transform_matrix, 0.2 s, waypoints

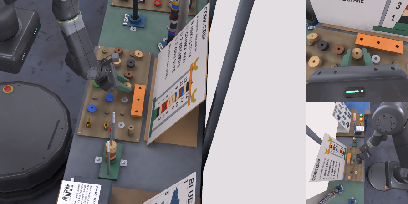R 547 -77 26, 65 28 -70, 40 -92 0, 31. Base. Camera 753 -1186 1402, -6 61 -79, 98 18 7
matrix: 0.644 0.396 0.655 0.547 0.277 -0.918 0.284 -0.077 0.713 -0.001 -0.701 0.026; gripper: 0.031
base: 0.000 0.000 0.000

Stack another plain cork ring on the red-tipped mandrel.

matrix: 0.644 0.396 0.654 0.548 0.277 -0.918 0.282 -0.082 0.713 0.000 -0.702 0.047; gripper: 0.027
